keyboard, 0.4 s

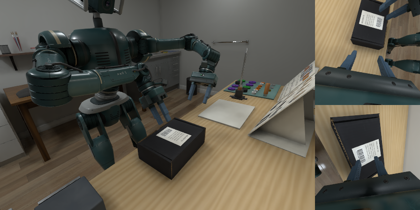R 8 295 510, 41 83 -37, 63 -55 -54, 39. L 165 265 629, -36 83 -43, -76 1 65, 62. Base. Camera 1224, -2 41 91, 100 5 0

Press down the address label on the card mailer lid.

R> d38 f14 s32 i17 j19 z8
